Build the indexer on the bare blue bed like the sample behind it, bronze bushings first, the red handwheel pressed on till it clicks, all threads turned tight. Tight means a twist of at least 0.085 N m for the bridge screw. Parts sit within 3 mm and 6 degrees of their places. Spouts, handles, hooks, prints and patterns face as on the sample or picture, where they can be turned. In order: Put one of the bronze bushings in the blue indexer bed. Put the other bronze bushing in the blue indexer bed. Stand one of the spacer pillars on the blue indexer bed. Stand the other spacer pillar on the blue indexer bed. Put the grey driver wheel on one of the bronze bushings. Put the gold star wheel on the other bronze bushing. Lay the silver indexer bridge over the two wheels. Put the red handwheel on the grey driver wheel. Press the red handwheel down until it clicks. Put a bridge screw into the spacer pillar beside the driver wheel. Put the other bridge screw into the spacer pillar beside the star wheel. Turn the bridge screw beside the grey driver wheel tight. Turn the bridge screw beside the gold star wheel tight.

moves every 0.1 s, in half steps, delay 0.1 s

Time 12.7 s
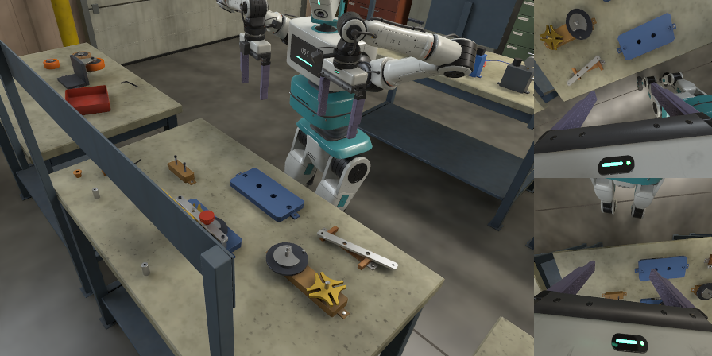C537 R490645565500600500548500412128e466589635 L549637496500600500452500587128e622589503

hold
B500500505
B501500516
B501500532
L502500499 B502500546
R503500498 L504500499 B502500557
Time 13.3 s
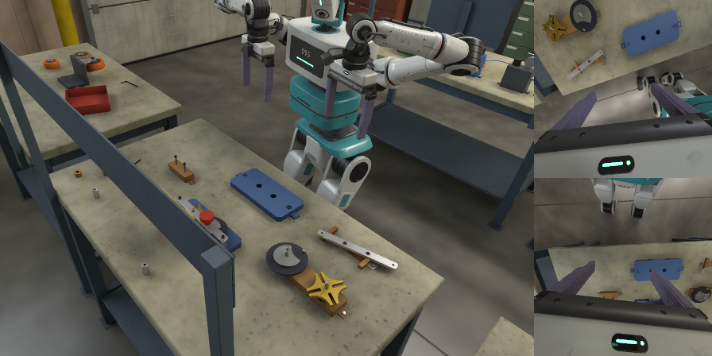C537 R493645559500600500554500416128e465589630 L557637495500600500446500584128e627589506

B502500565
B502500568
B503500567
B503500562
B502500554
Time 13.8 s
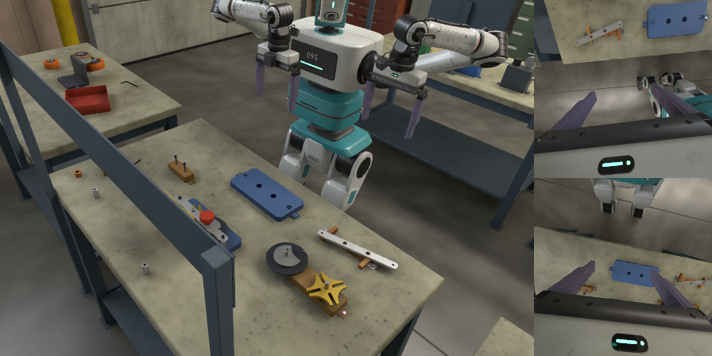C537 R509645542500600500573500432128e464589604 L587637496500600500426500568128e652589523

B501500542
B501500527
R498500501 L497500500 B501500512
R496500501 B500500511
L497500500 B500500522
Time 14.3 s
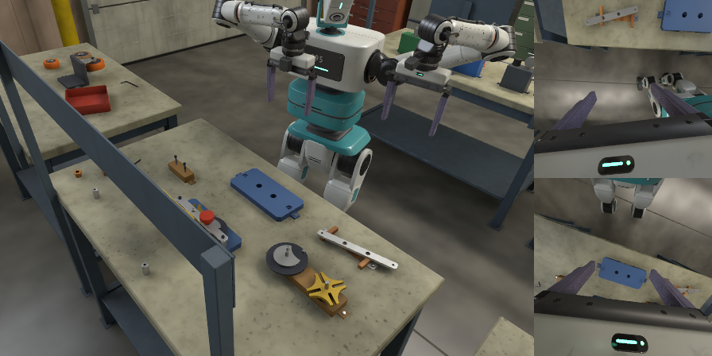C537 R518645536500600500581500441128e466589589 L601637499500600500419500559128e664589536

R503500500 L503500500 B501500531
B501500527
B501501515
R496500501 B506501513
B517500525
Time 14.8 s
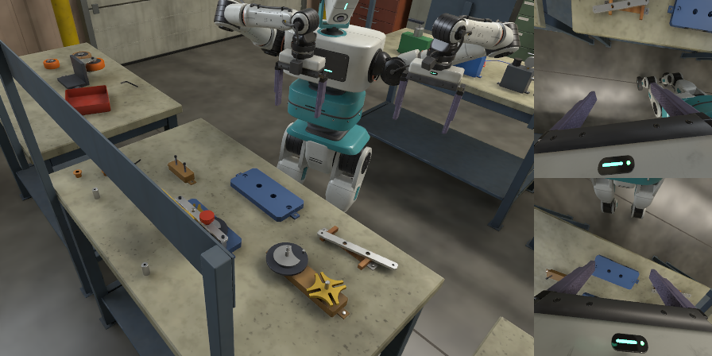C537 R525645532500600500586500448128e469589581 L610637502500600500414500552128e670589544

R500500497 B527500542
R501502494 L499502496 B535502555
B540502562
B541502564
L500500500 B538502560
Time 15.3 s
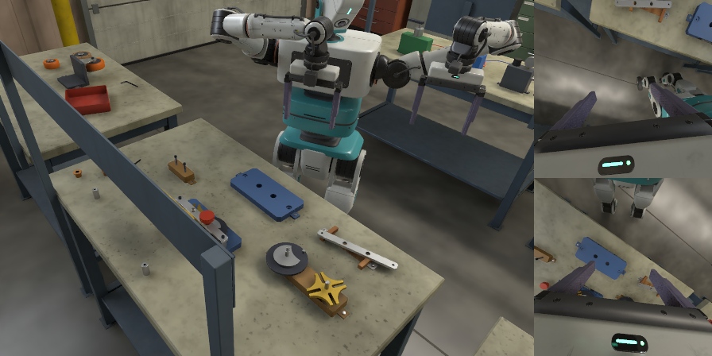C537 R534645510500600500594500465128e469589552 L623637497500600500406500535128e673589549

R500500500 B532502551
B524501538
B513501522
L497498502
R498498504
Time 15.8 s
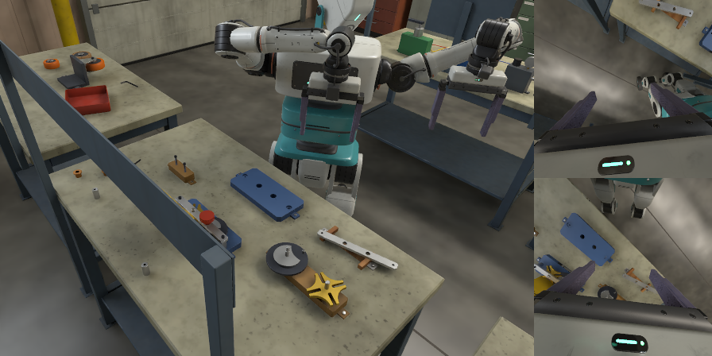C537 R544645494500600500598500480128e475589522 L634638495500600500402500520128e677589554

hold
hold
L500502497
hold
hold
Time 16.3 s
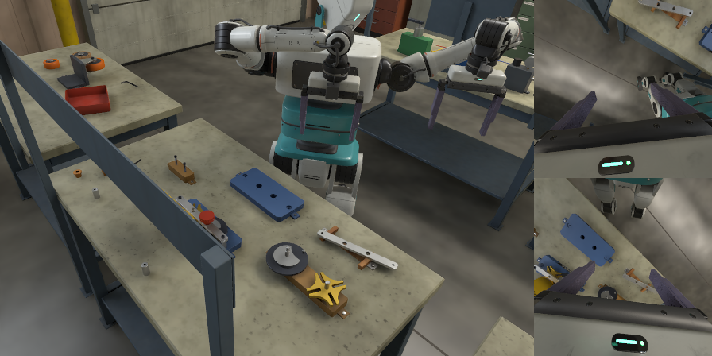C537 R544645495500600500598500479128e474589523 L634637495500600500402500521128e676589555

R480504497500502500460
R458510497498506501460
R431516494498510501460
R413520490497514500500
R403522490497516500500
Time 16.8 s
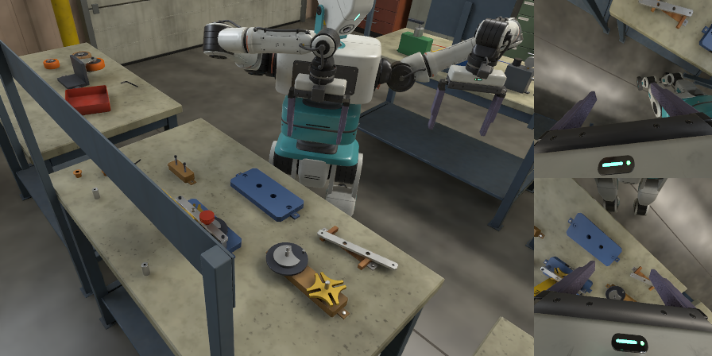C537 R532647494500600498596500474120e467590524 L634637495500600500402500521128e676589554

R398522491498516501460e424516535
R397524490500516503460e427516540
R397524490498516504477e431520542
R397524492497516502500e435524544
R397522492497514502500e440524547
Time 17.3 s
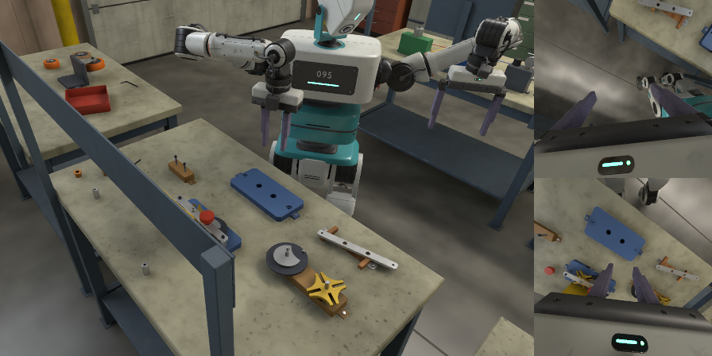C537 R504654491499600496591499459045e445596534 L634637495500600500402500521128e677589554

R397522490498514501500e448524547
R397522490500516503500
R397522490498516504500
R397524490497516502500
R397522492497516502500
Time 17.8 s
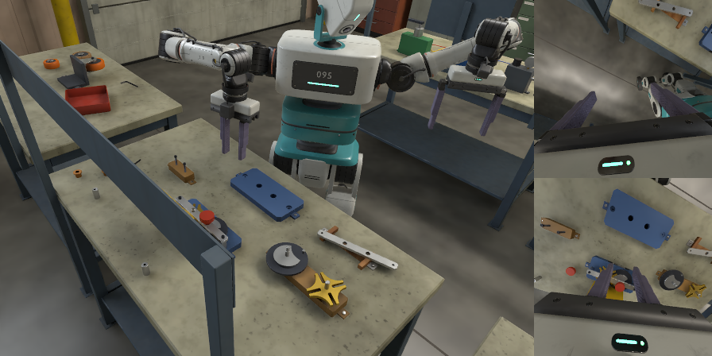C537 R475661488497600494584499446045e430603547 L634637495500600500402500521128e676589554

R397522492498516504500
R397524492498516504500e476516538
R398524497498516504500e479514538
R398524501497516502500e480516540
R398526507497516502500
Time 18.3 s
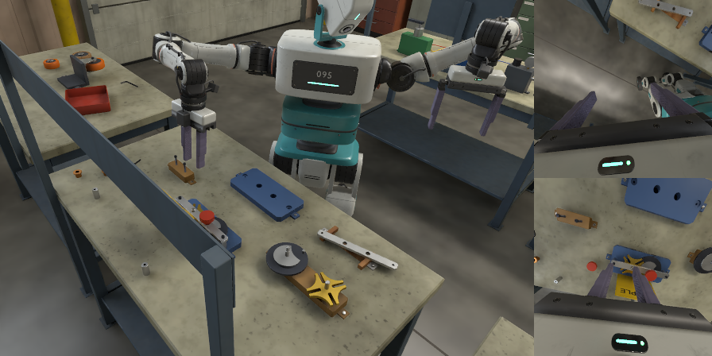C537 R446667487494600493575500434045e422610559 L634638495500600500402500521128e676589554

R396524511498516504500
R398526514498516504500
R402526519498516504500
R401526524498516504500
R400528527497516502500
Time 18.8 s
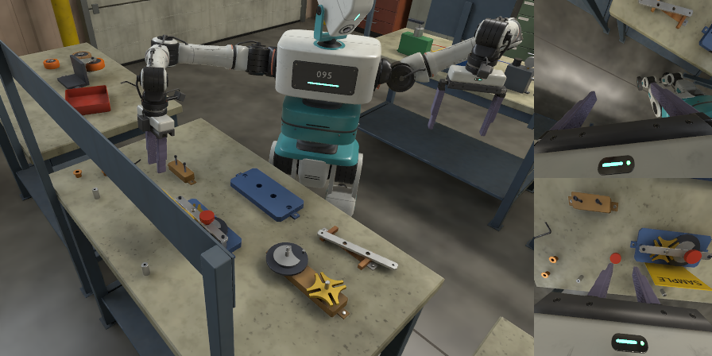C537 R421674490491599492565500424045e417616569 L634637495500600500402500521128e676589554

R403528530497516502500
R405528536498516504500e494508535
R406528541498516504500
R408526541498516504500
R408528544498516504500
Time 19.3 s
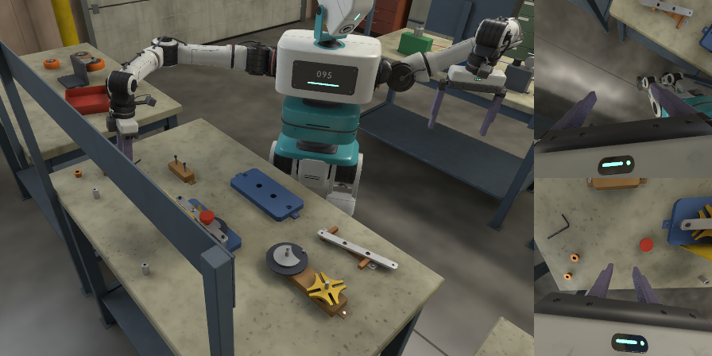C537 R391682500488599492551499414045e415620579 L634637495500600500402500521128e676589554

R408528544500516503500
R408528544500516503500
R408530544499516506500
R408528544499516506500
R408528544498516504500
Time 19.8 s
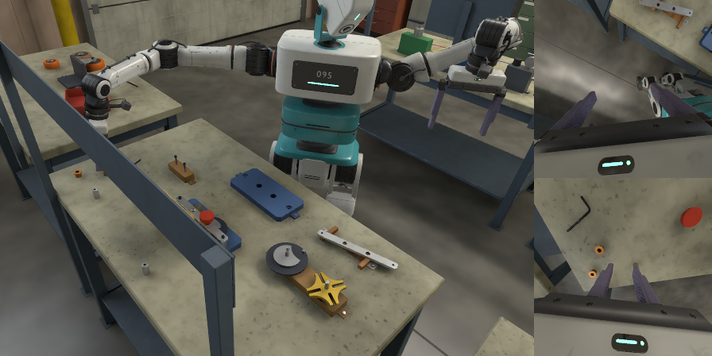C537 R365690513484598493537500407045e414623582 L634637495500600500402500521128e676589554

R408528541498514504500
R414530539501514504500e507506460
R426530535501512504500e507508450
R451528522500510503500
R476526508500508503500
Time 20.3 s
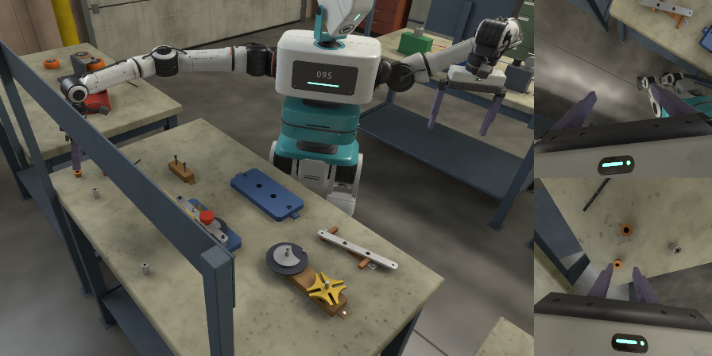C537 R343699524481598495525500403045e415626573 L634638495500600500402500521128e676589554

R491516502
hold
hold
R496512505
R493524508
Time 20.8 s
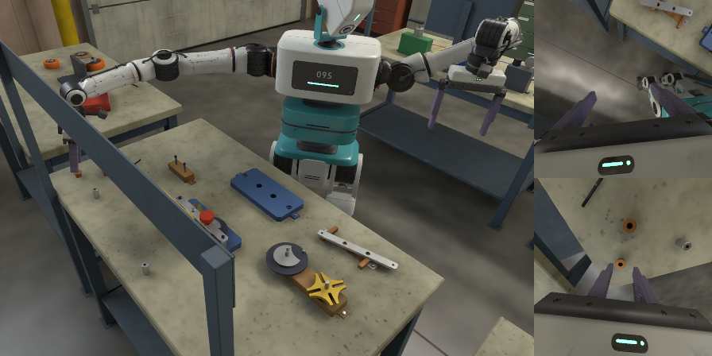C537 R341702524480598495522500403045e416628570 L634637495500600500402500521128e676589554

R495528506
R498528504
R498526501
R500522500
R500514500
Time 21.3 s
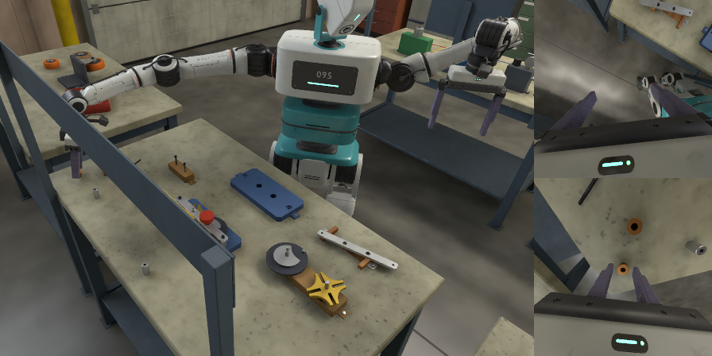C537 R340709526480598496522500403045e417631568 L634637495500600500402500521128e676589554

hold
hold
R500498500500500500460
R500500500500500500460
R500500500500500500460
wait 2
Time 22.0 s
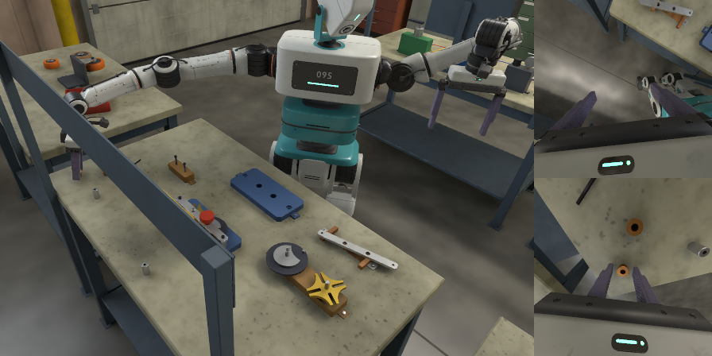C537 R340710526480598496522500403045e417632567 L634637495500600500402500521128e676589554

R500500500500500500473
hold
hold
R502484499500496500500
R506466495500488500500
R523456488500478500500
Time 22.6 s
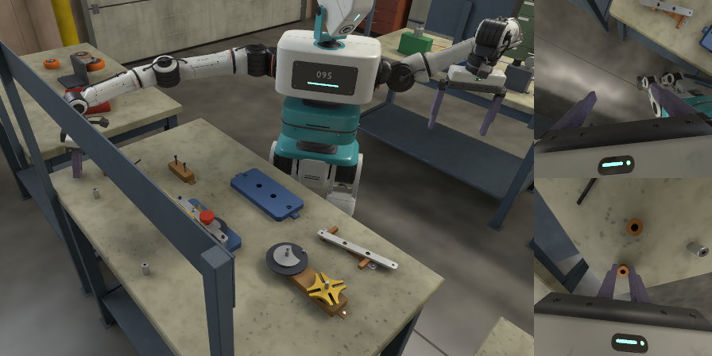C537 R340709526480598495524500403026e417632568 L634637495500600500402500521128e676589554

R542454476500472500500
R565460464499470498500
R584470452499468498500
R592478449500468500500
R593482448502468499500e502492519
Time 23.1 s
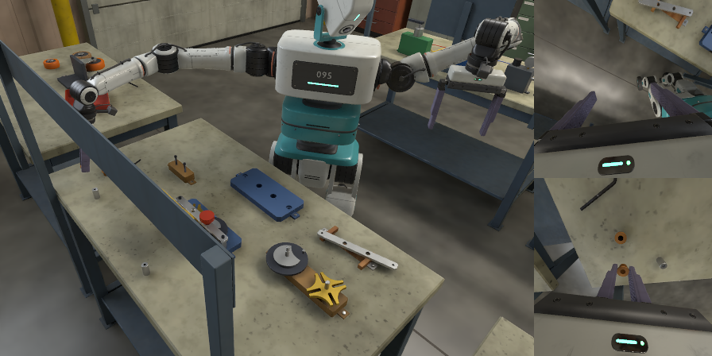C537 R354698518481598490548500412026e414626582 L634637495500600500402500521128e676589554

R593486448500466497500e502490509
R594486449500466497500e501490502
R595486454499466498500
R596484455499466498500
R598486461500466497500
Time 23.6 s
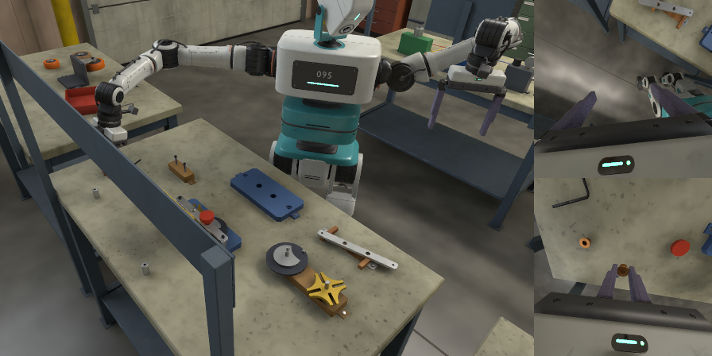C537 R377694505485598485571501429026e414624585 L634637495500600500402500521128e676589554

R602486466502466499500
R603486470500466500500
R602486476499466498500
R604486482500464497500
R605488486500464497500
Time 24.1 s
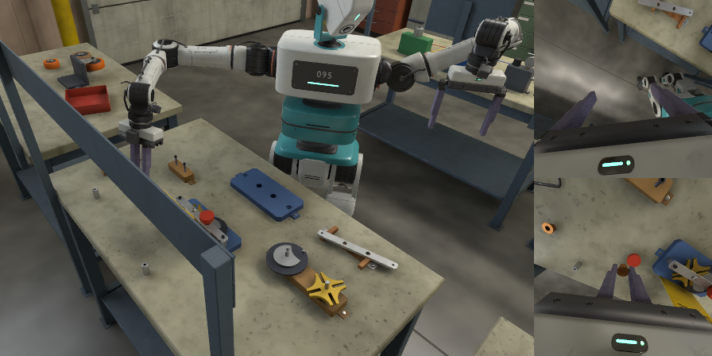C537 R408690495491598481591501459026e414623583 L634637495500600500402500521128e676589554

R606488491500466500500e502490486
R606488498500468500500e502486483
R604488502500468497500e502488483
R605490506500466497500
R606490508502466499500
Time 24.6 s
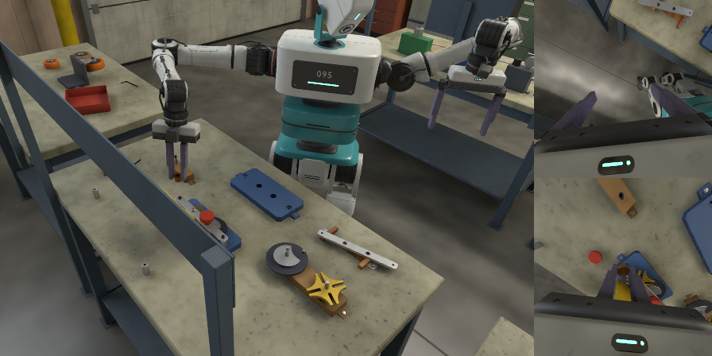C537 R434686493496598479599501487026e415621579 L634637495500600500402500521128e676589554

R606488508500468500500
R606490511500468500500
R606490511500468497500e514480455
R606490511500468497500
R604488509500466500500
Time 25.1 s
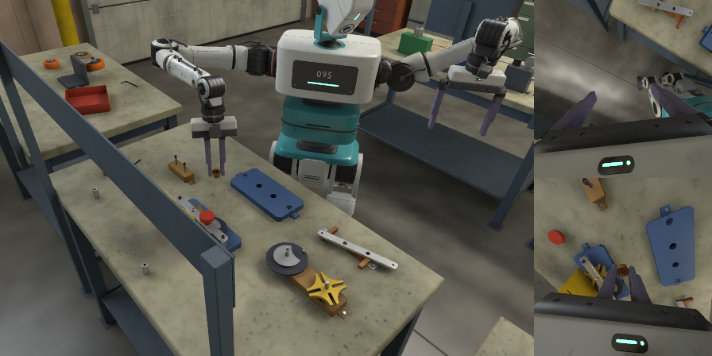C537 R464684496503598479598501519026e417618569 L634637495500600500402500521128e676589554

R606494511502466499500
R604500509500468497500
R597510510499468498500
R587524510500464500500e534494439
R572538506502464499500
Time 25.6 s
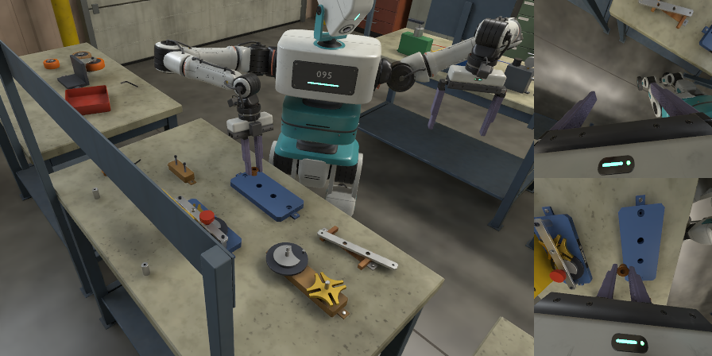C537 R495683499510598482586501551026e425614551 L634637495500600500402500521128e676589554

R555548504500464497500
R536558505499466498500
R521560504499470498500
R510550503500480500500
R503534500500490500500
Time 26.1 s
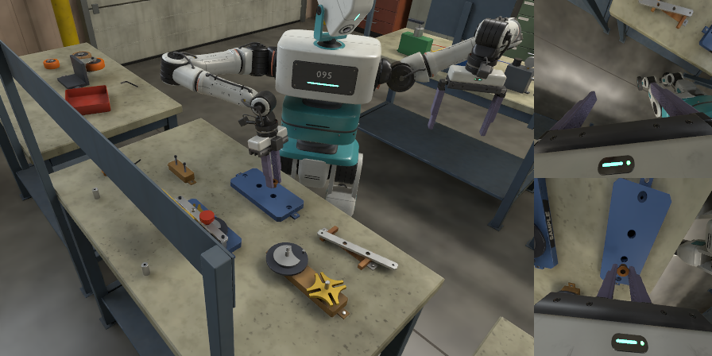C537 R509697501516598487564500577026e431619541 L634637495500600500402500521128e676589554

R500516500
hold
R500500500
hold
hold
R498504501
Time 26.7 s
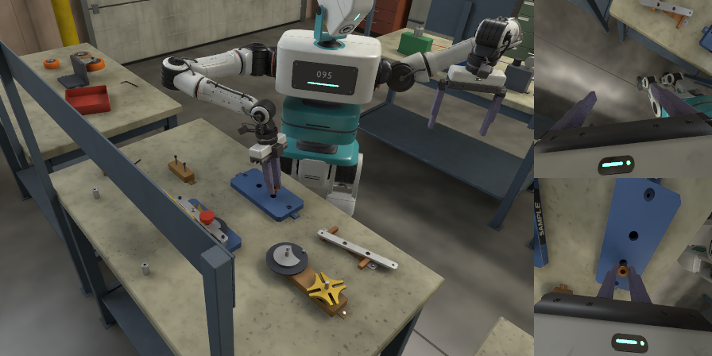C537 R509701501517598487561500579026e431622540 L634637495500600500402500521128e676589554

R498508501
R498510501
R497508500
R497508500
R500510500
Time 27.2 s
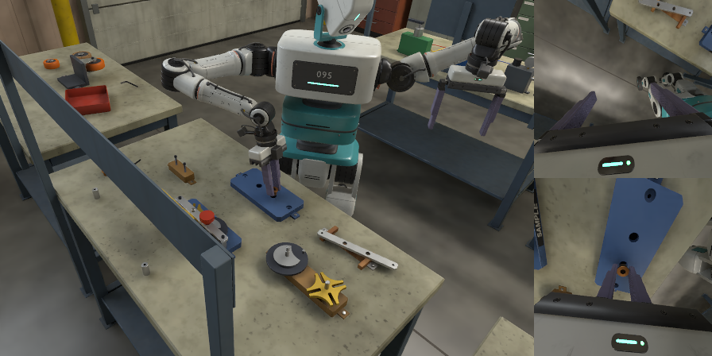C537 R509703501517598487561500579026e431623540 L634637495500600500402500521128e676589554

R500510500e502500499
R500510500e503496498
R500508500
R500508500
hold
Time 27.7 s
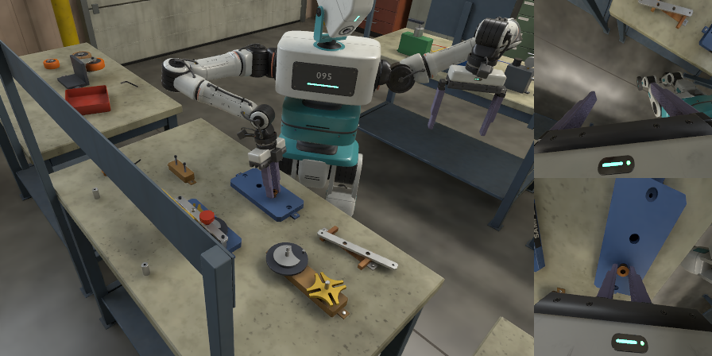C537 R509706501517598487561500579026e431623540 L634637495500600500402500521128e676589555

hold
R500504500500500500510
R500500500501500502509
R498496501505500506500
R498490501508500511500
R500486500512500516500
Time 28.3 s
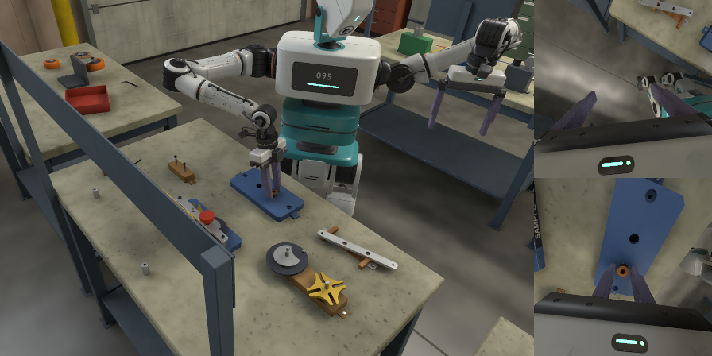C537 R509705501513599489561500579036e432622538 L634637495500600500402500521128e676589555

R500484500514500519500
R500486500512500516500
R498490501507500510500
R498496501504500505500
hold
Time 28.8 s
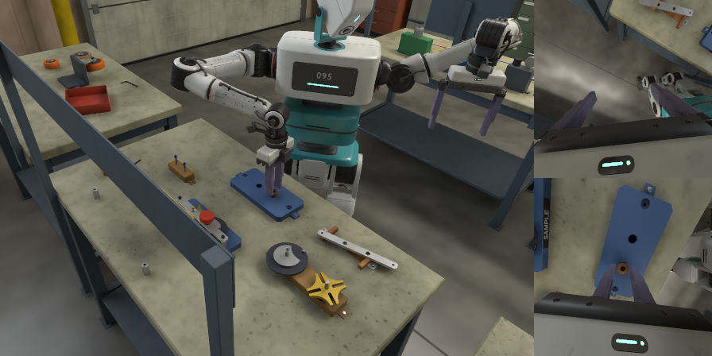C537 R508702501500600499561500579035e440618530 L634637495500600500402500521128e676589555

hold
R500500500500500500478
hold
hold
hold
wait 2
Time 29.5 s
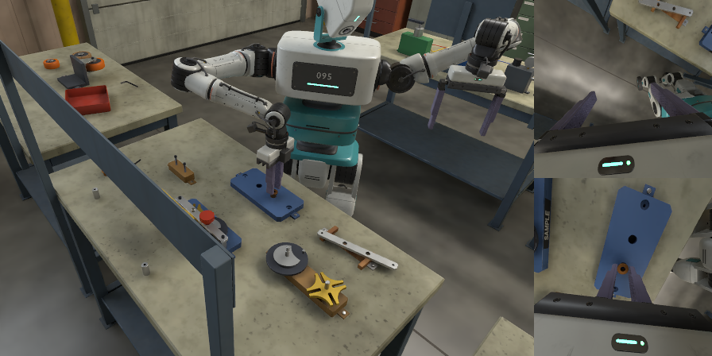C537 R508702501500600500561500579016e441618530 L634637495500600500402500521128e676589555

hold
hold
R500508500
R500516500
R500520500
R500522500
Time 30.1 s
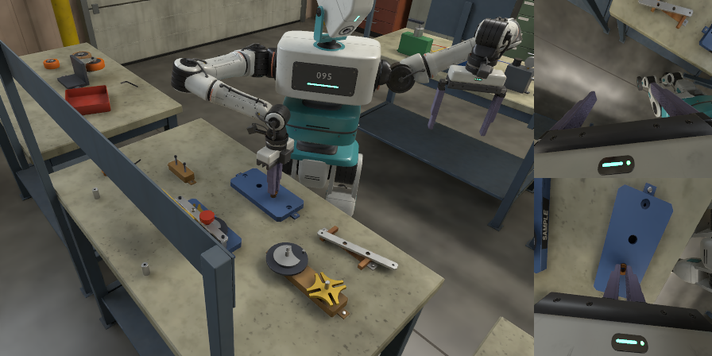C537 R508703501500600500561500579013e441619530 L634637495500600500402500521128e676589555

R500528500
R499536498
R499538498
R499544498
R499548498
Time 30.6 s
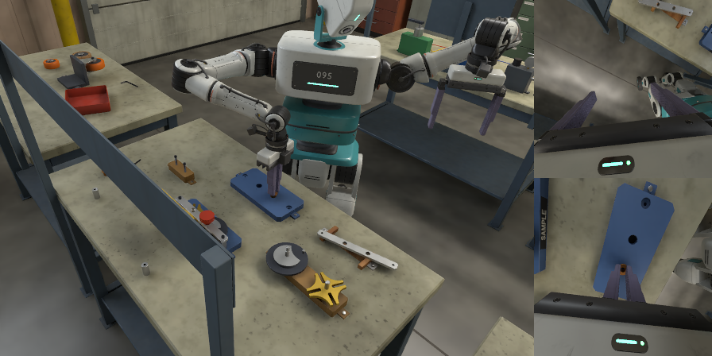C537 R508704501500600499561501579013e441620530 L634637496500600499402500521128e676589554

R499548498
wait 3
R499538498
hold
R499540498
hold
hold
R499520498e503502498
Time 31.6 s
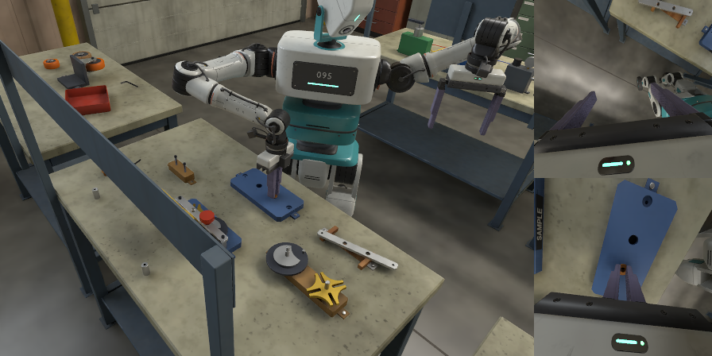C537 R508707501500600499561501580013e441621529 L634637496500600499402500521128e676589555

R499500498502502499533
R490474500501506502500
R476448501501512502500
R442450503501516502500
R408468501502518503500
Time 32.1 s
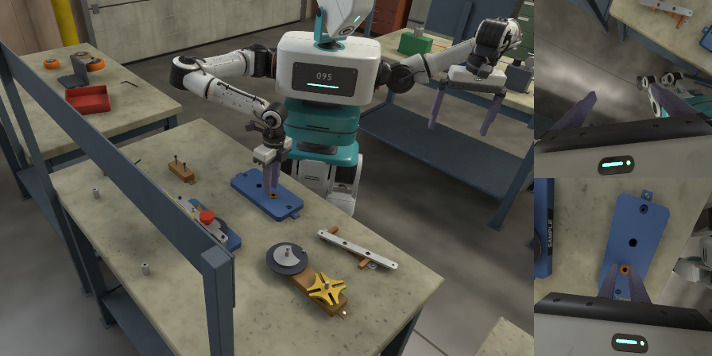C537 R504699501499600501566500575036e440618531 L634637495500600500402500521128e676589555

R394486502504518502500e446496565
R390498503504516502500e450496570
R390502503504516505500
R390502503504516505500
R388502504504516505500
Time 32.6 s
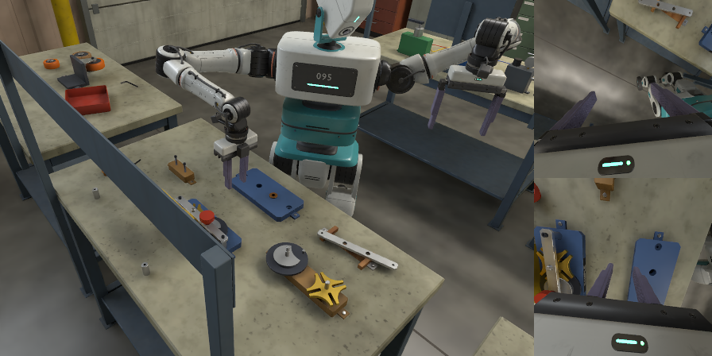C537 R478697502497600504576500565046e425617550 L634637495500600500402500521128e676589555

R389502506504518505500
R390502507502518503500
R392502509502516503500e483504548
R391502512505516504500
R391502514505516504500
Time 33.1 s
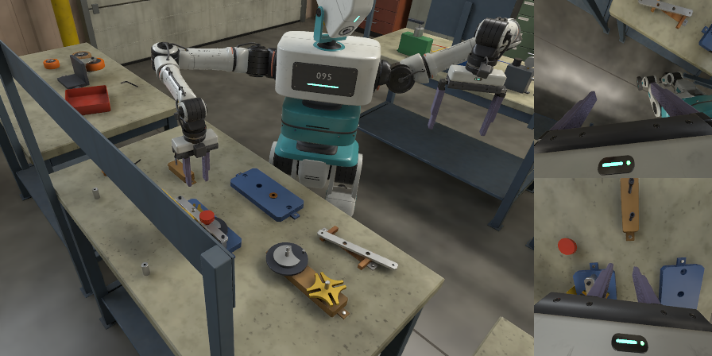C537 R444697504496600508586499550046e418620566 L634637495500600500402500521128e676589555

R392502519502518503500
R393502520502518503500
R394502525505518504500
R394502529505518504500
R395502534502516503500e497498520
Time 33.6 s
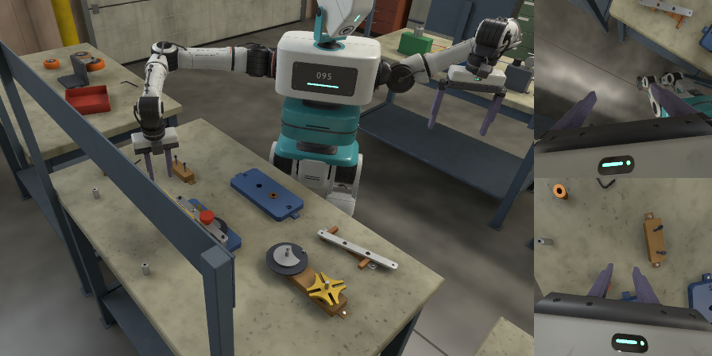C537 R417697509496599512593499536046e415623575 L634637495500600500402500521128e676589555

R396502535502516503500
R398500537505518504500
R400502540505518504500
R398502541504516502500
R398502541504516502500
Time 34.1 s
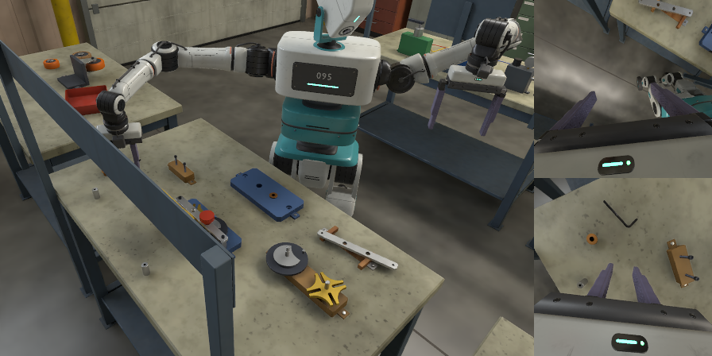C537 R385698520498598517598499518046e415623578 L634637495500600500402500521128e676589555

R406506538504516502500
R417510532502512503500
R446516521502510503500
R472520509502508503500
R490514500
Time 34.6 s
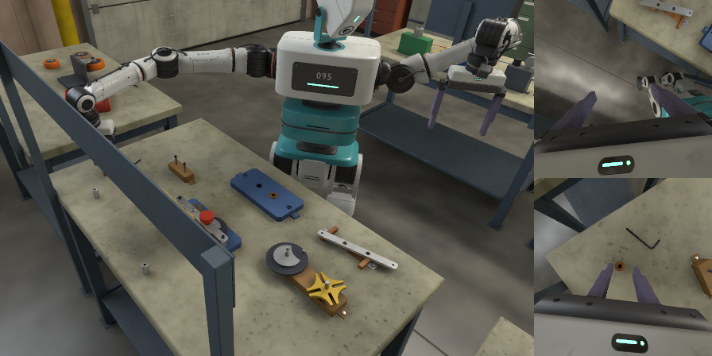C537 R365700529500598520600499506046e416626570 L634637495500600500402500521128e676589555

R499506498
hold
hold
R498512501
R496526505
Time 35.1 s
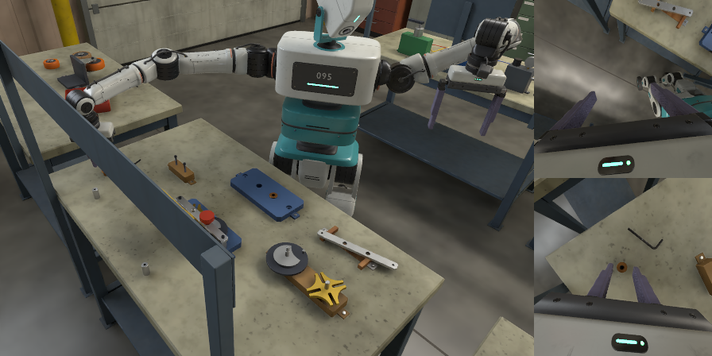C537 R363702529499598521600500505046e416626569 L634637495500600500402500521128e676589555

R498530504
R498528501
R500524500
R500520500e503502490 Le501500502
R500512500
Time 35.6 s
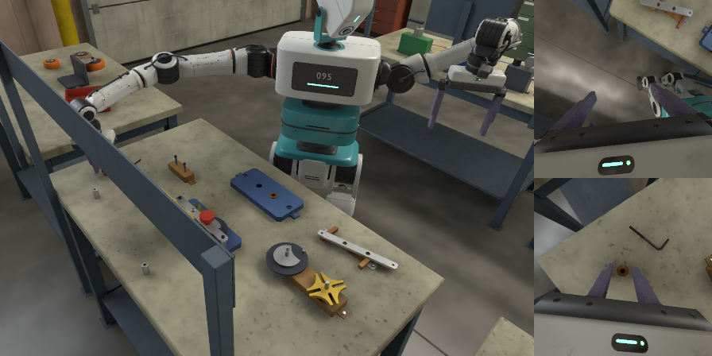C537 R363710530499598521600500505046e417629568 L634637495500600500402500521128e676589555

hold
hold
R500500500500500500460
R500500500500500500460
R500500500500500500460
hold
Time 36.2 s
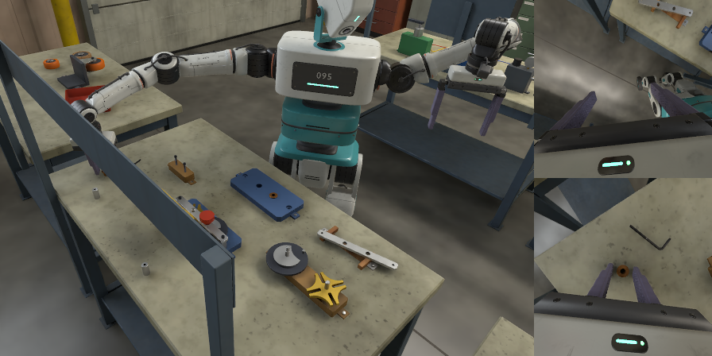C537 R363711530499598521600500505046e417629567 L634637495500600500402500521128e676589555

R500500500500500500460
hold
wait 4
R502488499500496500500
R508478497500490500500
R534472489500482500500
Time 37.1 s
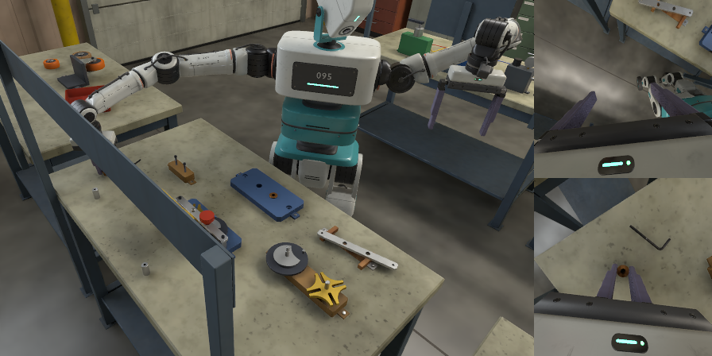C537 R363710530499598521600500505026e417629568 L634637495500600500402500521128e676589555

R563474480500474500500
R581480474500468500500
R593486470500468497500
R596490468500468497500
R596492468502466499500
